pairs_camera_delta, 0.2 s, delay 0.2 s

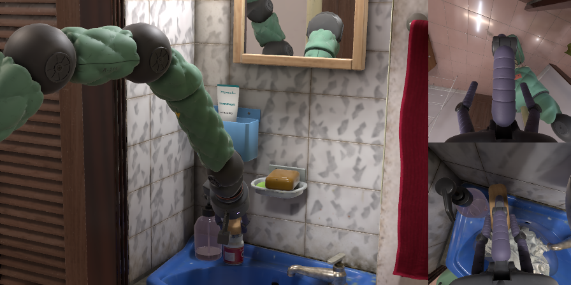R 46 184 1610, 10 55 83, 92 -38 14, 42. L -625 -72 1359, -1 98 20, 95 -5 30, 102. Camera 1388, 1 -98 -20

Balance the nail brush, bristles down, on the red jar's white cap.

R: position x=+0 y=+3 z=+1 grip=-17 | L: position x=+0 y=+0 z=+0 rotation rx=+0.1 ry=+0.0 rz=+0.0
